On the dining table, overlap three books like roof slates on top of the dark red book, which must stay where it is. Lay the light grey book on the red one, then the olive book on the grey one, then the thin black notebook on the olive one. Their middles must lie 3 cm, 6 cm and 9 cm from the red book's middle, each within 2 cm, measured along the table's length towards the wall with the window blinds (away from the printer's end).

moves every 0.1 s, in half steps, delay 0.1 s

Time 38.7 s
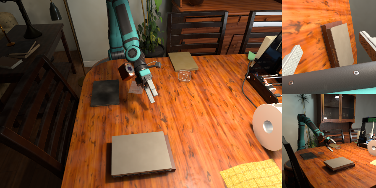C544 R512639389538547420503413450110

R522504545513498499500
R524504544513498499500
R523502547513498499500
R525504553514500501500
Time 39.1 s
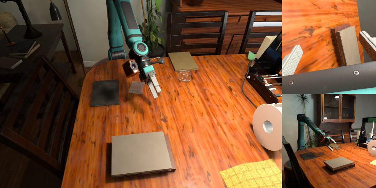C544 R516640397538552424503417444110

R528504558516500500500
R531506563518498499500
R534504568519498500500
R545506587525498499500
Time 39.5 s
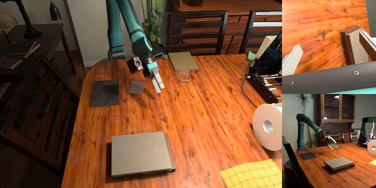C544 R521642407539559430503423436110

R556508606531498500500
R564508623535496500500
R565510629535496500500
R567510632537496499500
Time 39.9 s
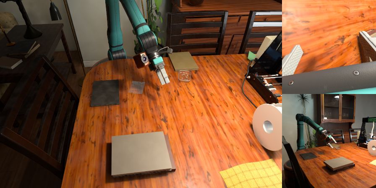C544 R529643422540569439504433426110

R567508632537496499500
R570508633538496498500
R570508633538496498500
R570508633538496498500
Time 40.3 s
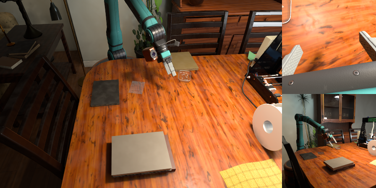C544 R540645444540580455506449414110

R570508633537494499500
R570506633537494499500
R568504634537494499500
R568504634538496498500
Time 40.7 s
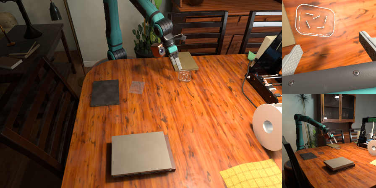C544 R551647465541587473507467406110

R567506632538496498500
R567510628537496499500
R562516619534494498500
R553528601527496498500
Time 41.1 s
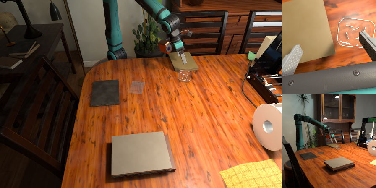C544 R564649490541591494509490401110

R541544580520496498500
R530558559
R523564542
R514556527
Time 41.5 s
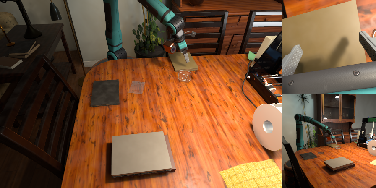C544 R570656503541591504510500401110

R506542515
R500530507
R498522504
R498514501
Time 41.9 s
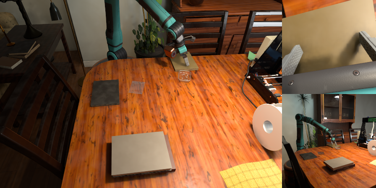C544 R572663505542591505511500401110

hold
hold
R495514503
R485514502
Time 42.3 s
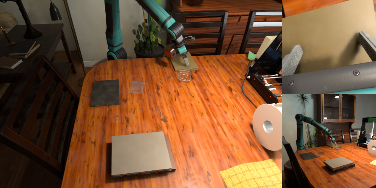C544 R572663505543590505511500401110

R468514501
R446512500
R430512500
R418512500
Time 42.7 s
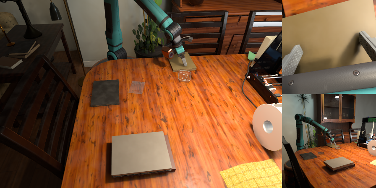C544 R567663505543590505511500401110

R412512497
R408512494
R407512493
R407512493
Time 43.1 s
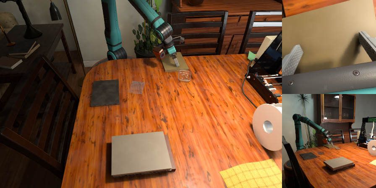C544 R553663503543590505511500401110

R407514493
R409512492
R408512487
R407512481
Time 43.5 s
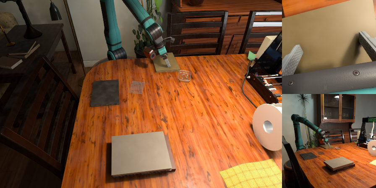C544 R539663502543590505511500401110

R404514476
R395512476
R384512481
R374512489
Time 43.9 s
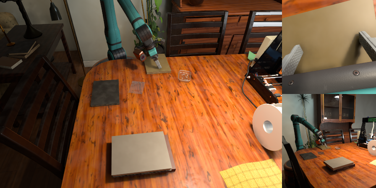C544 R523663497543590505511500401110

R370512496
R367512500500504504500
R366512501500508504500
R366512498500512504500
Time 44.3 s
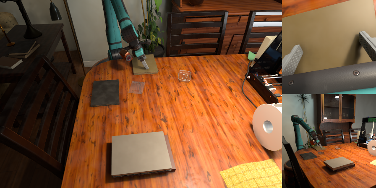C544 R502663496543590505510500401110

R368512497500512504500
R369512494500512504500
R368512493500514504500
R367512491500514504500
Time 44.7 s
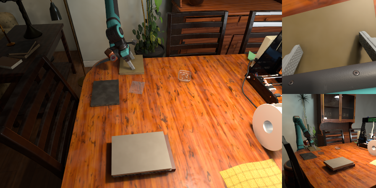C544 R478663495544590501503500400110

R367512488500514504500
R367512488500514504500
R369512487500514504500
R368512490500512504500
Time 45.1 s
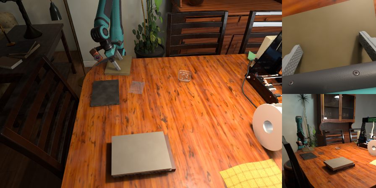C544 R459663493544590498496500400110

R371512491500512504500
R378512494500512504500
R385512494500512504500
R401512498500510504500
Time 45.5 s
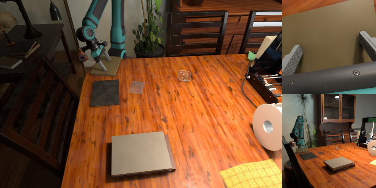C544 R439663491543590495489500401110

R418512500
R447512501499504503500
hold
R489512502
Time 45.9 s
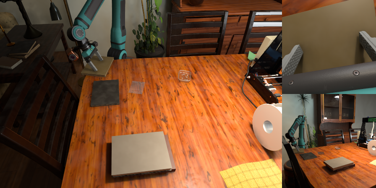C544 R426663490543590494485500401110

hold
hold
R490488503493494500500
R482468501486486497500
R468458498478480490500
